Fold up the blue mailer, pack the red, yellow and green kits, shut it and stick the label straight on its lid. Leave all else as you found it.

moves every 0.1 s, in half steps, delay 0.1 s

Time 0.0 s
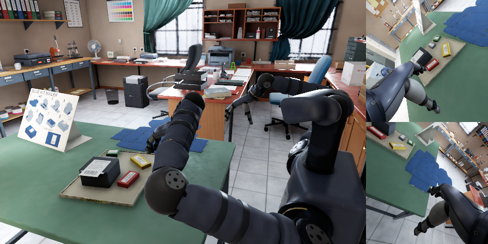C522 R566609524500600500410500544096t515488623i521606624m504606625r487607622l472604602e665579503 L486605439500600500590500456096t515512623i521394624m504394625r487393622l472396602e492580352

hold
R500498500 L500498500
R500492500e500492500 L500492500e500492500
R500484500e500484500 L500484500e500484500
R500476500e500474500 L501476498e500474500
R501468498e500468500 L501468498e500468500
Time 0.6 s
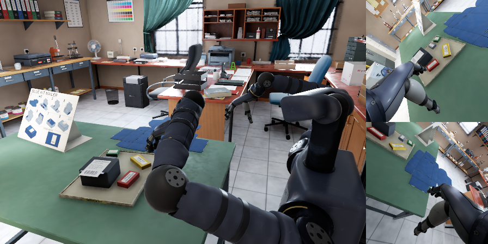C522 R566607524500600500410500544096t515488623i521606624m504606625r487607622l472604602e665576503 L486603439500600500590500456096t515512623i521394624m504394625r487393622l472396602e492577352

R501460498e500462500 L500460500e500462500
R500454500e500458500 L500456500e500458500
R500448500e498454499 L500450500e502454501
R500450500e498456499 L500450500e502454501
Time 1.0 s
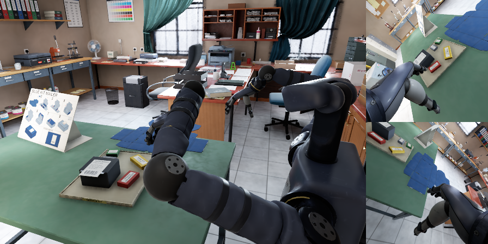C522 R566598524500600500410500544096t515488623i521606624m504606625r487607622l472604602e665567503 L486594439500600500590500456096t515512623i521394624m504394625r487393622l472396602e493568352

R500454500e500458500 L500454500e502458501
R500458500e500460500 L500458500e500460500
R500462500e500460500 L500462500e498462499
R500462500e500460500 L500460500e498460499
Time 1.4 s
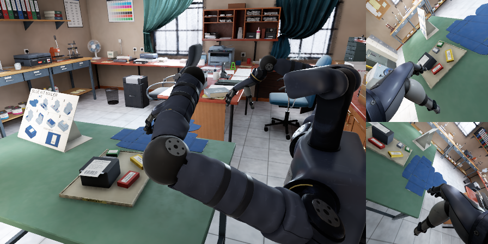C522 R566588524500600500410500544096t515488623i521606624m504606625r487607622l472604602e665558503 L486584439500600500590500456096t515512623i521394624m504394625r487393622l472396602e493559352

R500460500e500458500 L501458498e500458500
R500460500e500458500 L501458498e500458500
R501458498e500458500 L500458500e500458500
R501458498e500460500 L500460500e500458500
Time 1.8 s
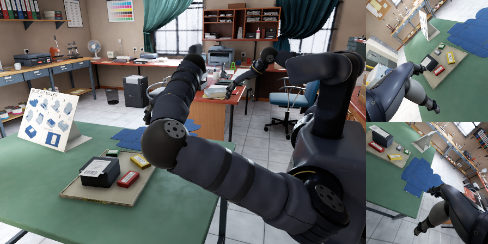C522 R566579524500600500410500544096t515488623i521606624m504606625r487607622l472604602e665549503 L486575439500600500590500456096t515512623i521394624m504394625r487393622l472396602e493550352

R500460500e500460500 L500460500e500460500
R500462500e500460500 L500462500e500460500
R500458500e500458500 L500458500e500458500
R500456500e500458500 L500458500e500458500
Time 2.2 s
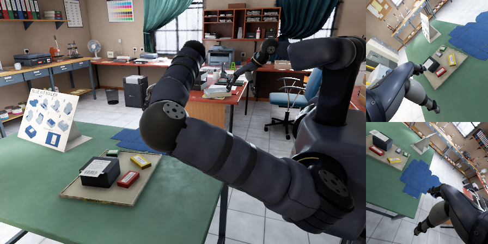C522 R566571523500600500410500544096t515488623i521606624m504606625r487607622l472604602e665540503 L486567439500600500590500456096t515512623i521394624m504394625r487393622l472396602e493541352

R500458500e500458500 L500458500e500460500
R500462500e500460500 L500462500e498460499
R500458500e500458500 L500458500e500458500
R500458500e500458500 L498458499e500458500
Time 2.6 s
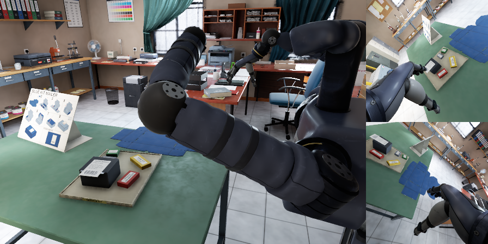C522 R566562524500600500410500544096t515488623i521606624m504606625r487607622l472604602e665532503 L486558440500600500590500456096t515512623i521394624m504394625r487393622l472396602e493532352

R501458498e500458500 L501458498e500458500
R501458498e500458500 L501458498e500458500
R500456500e500458500 L500456500e500458500
R500456500e500458500 L500456500e500458500
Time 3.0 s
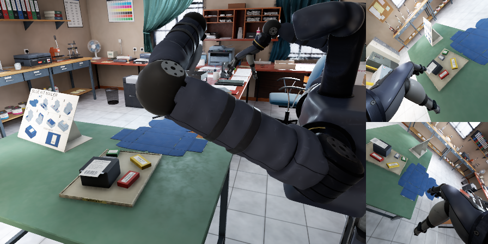C522 R566552523500600500410500544096t515488623i521606624m504606625r487607622l472604602e665523503 L486549439500600500590500456096t515512623i521394624m504394625r487393622l472396602e493523352

R500458500e500458500 L500458500e500458500
R500458500e500458500 L500458500e500458500
R500458500e500458500 L500458500e500458500
R500460500e500458500 L501460498e500458500
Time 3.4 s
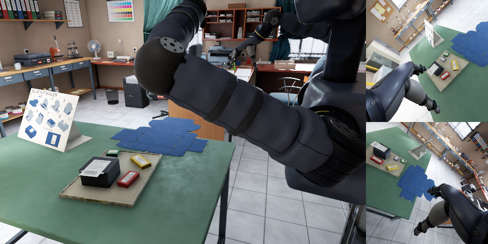C522 R566543524500600500410500544096t515488623i521606624m504606625r487607622l472604602e665514503 L486540439500600500590500456096t515512623i521394624m504394625r487393622l472396602e493514352

R500460500e500460500 L501460498e498460499
R501460498e500460500 L500460500e500460500
R501460498e500460500 L500460500e500460500
R500464500e502460501 L500464500e498460499
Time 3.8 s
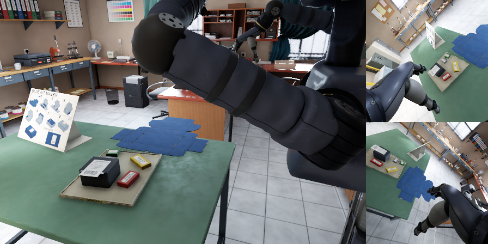C522 R566535523500600500410500544096t515488623i521606624m504606625r487607622l472604602e665505503 L486531439500600500590500456096t515512623i521394624m504394625r487393622l472396602e493505352

R500470500e502464501 L500472500e497464497
R498480499e502474501 L500480500e499474497
R498488499e500486500 L498488499e500488500
hold
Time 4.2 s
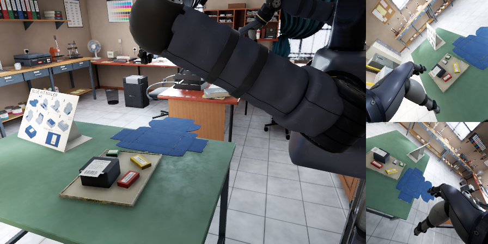C522 R566529523500600500410500544096t515488623i521606624m504606625r487607622l472604602e665499503 L486526439500600500590500456096t515512623i521394624m504394625r487393622l472396602e492500352

L500498500
hold
hold
hold
B500500502
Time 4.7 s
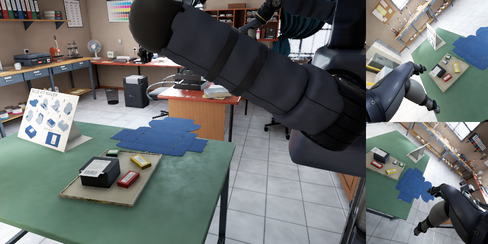C522 R566529524500600500410500544096t515488623i521606624m504606625r487607622l472604602e665499503 L486525439500600500590500456096t515512623i521394624m504394625r487393622l472396602e492500352

B500500508
B500500515
B500500523
L497500497 B500500530
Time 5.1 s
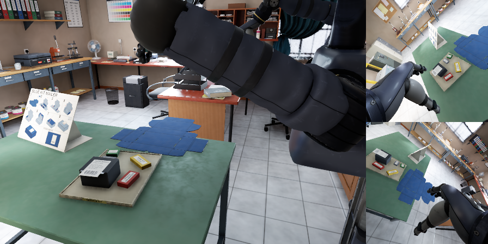C522 R561529522500600500409500541096t515488623i521606624m504606625r487607622l472604602e661499505 L484525435500600500591500459096t515512623i521394624m504394625r487393622l472396602e494500348

B500500537
B500500543
B500500549
R498500499 L501498498 B500500555
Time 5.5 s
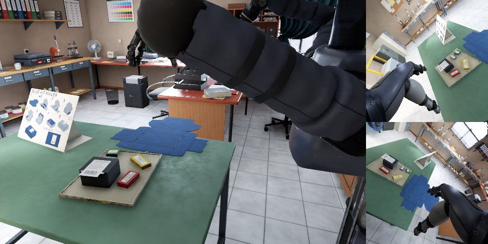C522 R545529515500600500404500529096t515488623i521606624m504606625r487607622l472604602e647499511 L480525419500600500596500471096t515512623i521394624m504394625r487393622l472396602e500500334

B500500560
R499498497 L500500496 B500500565
B500500569
R499498497 B500500574
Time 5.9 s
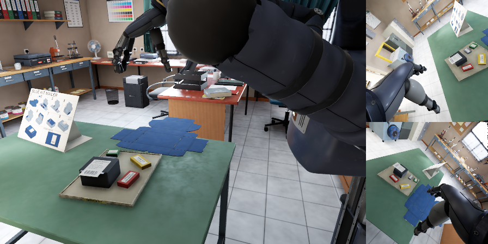C522 R522529501500600500401500510096t515488623i521606624m504606625r487607622l472604602e623499517 L477525394500600500599500490096t515512623i521394624m504394625r487393622l472396602e513500315

B500500577
B500500580
B500500583
B500500585
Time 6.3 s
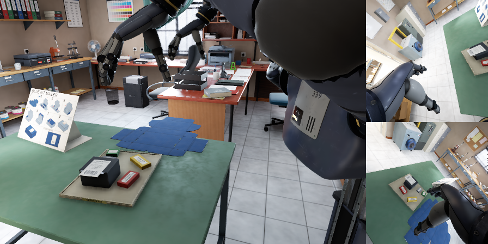C522 R499529479500600500401500487096t515488623i521606624m504606625r487607622l472604602e593499517 L480525364500600500599500513096t515512623i521394624m504394625r487393622l472396602e534500295

L501498498 B500500586
B500500586
B500500587
B500500586
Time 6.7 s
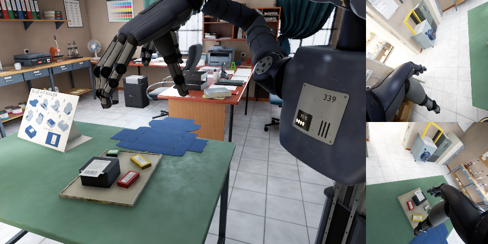C522 R480529448500600500408500462096t515488623i521606624m504606625r487607622l472604602e561499510 L491525333500600500593500538096t515512623i521394624m504394625r487393622l472396602e561500280

B500500585
B500500582
B500500580
B500500577
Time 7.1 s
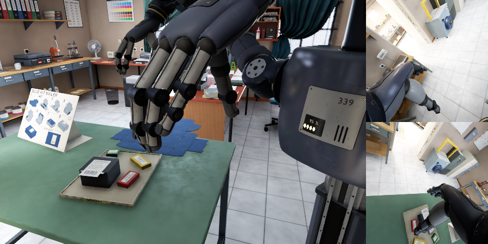C522 R470529416500600500420500441096t515488623i521606624m504606625r487607622l472604602e534499495 L509525306500600500581500559096t515512623i521394624m504394625r487393622l472396602e589500272

B500500574
B500500569
B500500564
B500500559
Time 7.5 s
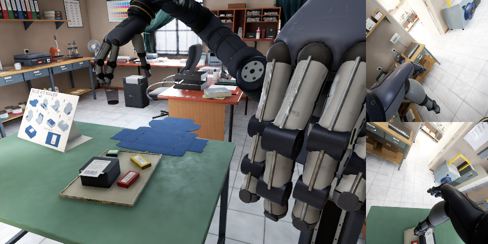C522 R468529387500600500434500425096t515488623i521606624m504606625r487607622l472604602e514499478 L529525288500600500566500575096t515512623i521394624m504394625r487393622l472396602e615500271

R501500503 L499500502 B500500554
B500500548
L499500502 B500500541
B500500535
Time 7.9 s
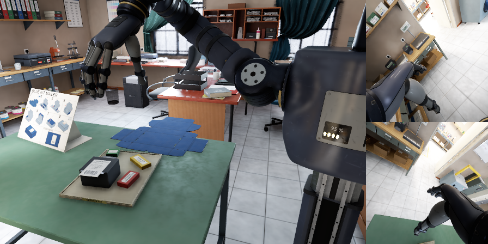C522 R471529367500600500445500416096t515488623i521606624m504606625r487607622l472604602e503499464 L544525278500600500555500584096t515512623i521394624m504394625r487393622l472396602e632500273

B500500528
R499500502 L499498502 B500500521
B500500514
R498500504 L498500504 B500500507
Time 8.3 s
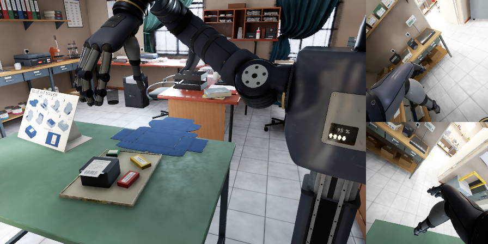C522 R472529358500600500451500413096t515488623i521606624m504606625r487607622l472604602e498499457 L552525274500600500549500587096t515512623i521394624m504394625r487393622l472396602e640500276

hold
B499500499
B497500499
B495500500
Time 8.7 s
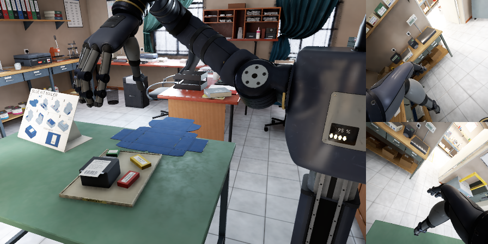C522 R472529358500600500451500413096t515488623i521606624m504606625r487607622l472604602e498499457 L552525274500600500549500587096t515512623i521394624m504394625r487393622l472396602e640500276

L502498501 B494500500
B493500500
B492500500
B492500500
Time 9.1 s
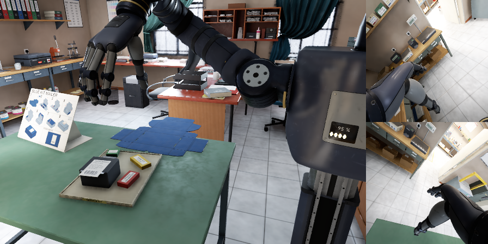C522 R474529361500600500451500413096t515488623i521606624m504606625r487607622l472604602e500499459 L554525277500600500549500587096t515512623i521394624m504394625r487393622l472396602e642500279

B491500500
B490500500
B489500500
B489500500
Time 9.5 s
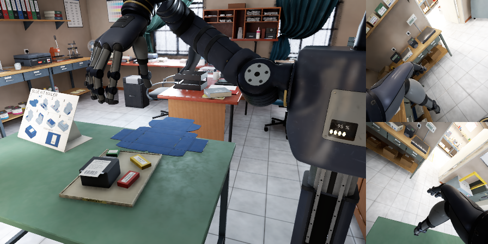C522 R476529365500600500451500413096t515488623i521606624m504606625r487607622l472604602e502499463 L556525280500600500549500587096t515512623i521394624m504394625r487393622l472396602e644500282

B489500500
B490500500
B490500500
B491500500
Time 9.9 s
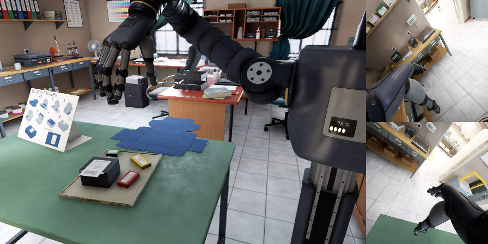C522 R478529369500600500451500413096t515488623i521606624m504606625r487607622l472604602e504499467 L558525285500600500549500587096t515512623i521394624m504394625r487393622l472396602e646500286

B491500500
B492500500
B493500500
B494500500
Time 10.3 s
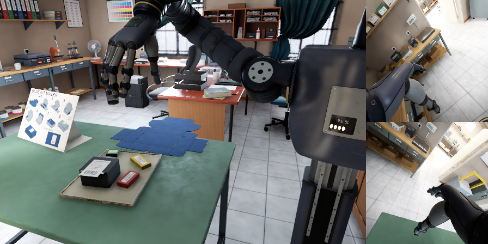C522 R480529372500600500451500413096t515488623i521606624m504606625r487607622l472604602e505499470 L560525288500600500549500587096t515512623i521394624m504394625r487393622l472396602e647500289

B495500500
B496500500
hold
hold
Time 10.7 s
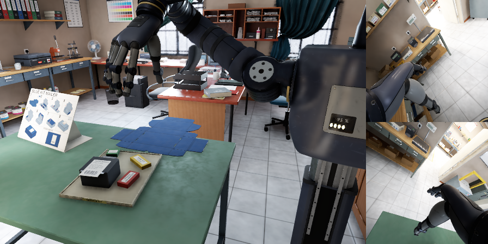C522 R481529373500600500451500413096t515488623i521606624m504606625r487607622l472604602e506499471 L561525289500600500549500587096t515512623i521394624m504394625r487393622l472396602e648500291

hold
hold
hold
hold
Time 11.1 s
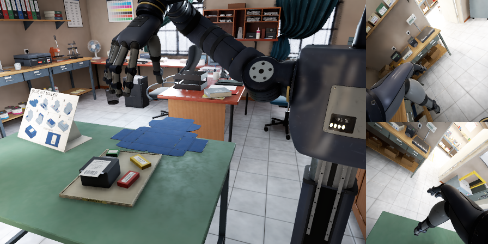C522 R481529373500600500451500413096t515488623i521606624m504606625r487607622l472604602e506499471 L561525289500600500549500587096t515512623i521394624m504394625r487393622l472396602e648500291

hold
hold
hold
hold
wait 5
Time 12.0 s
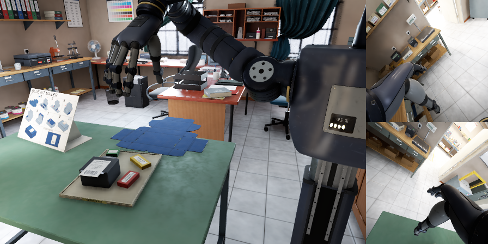C522 R481529373500600500451500413096t515488623i521606624m504606625r487607622l472604602e506499471 L561525289500600500549500587096t515512623i521394624m504394625r487393622l472396602e648500291

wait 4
B498500498
B493500491
B487500481
B480501472
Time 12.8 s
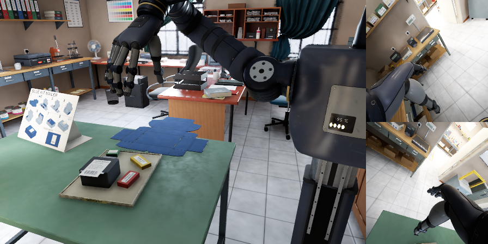C522 R481529378500600500449500414096t515488623i521606624m504606625r487607622l472604602e509499476 L559526292500600501551499586096t515512623i521394624m504394625r487393622l472396602e647500292

R502498510 L500496509 B473501463
R502498510 L500496509 B467501456
R503498508 B461502448
B456502440
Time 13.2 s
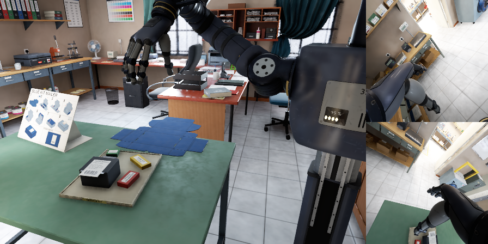C522 R486529407500600500439500421096t515488623i521606624m504606625r487607622l472604602e526499501 L552525312500600500562500579096t515512623i521394624m504394625r487393622l472396602e639500300

B451503435
L503498503 B448503430
R503498503 B444504425
L503498503 B442504421
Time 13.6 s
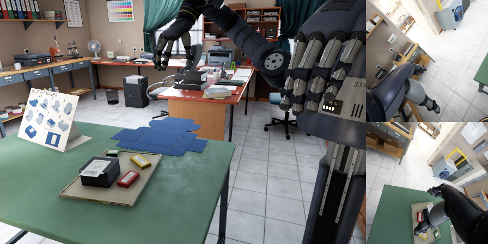C522 R501529452500600500424500435096t515488623i521606624m504606625r487607622l472604602e560499535 L546525345500600500576500564096t515512623i521394624m504394625r487393622l472396602e629500316

R504498502 B440505419
B439505418
B438505418
B438505420
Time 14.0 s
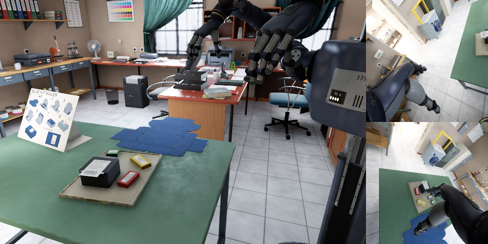C522 R531529500500600500410500456096t515488623i521606624m504606625r487607622l472604602e609500566 L548525386500600500590500544096t515512623i521394624m504394625r487393622l472396602e621500336

B440505420
B442505423
B445504427
B448504433
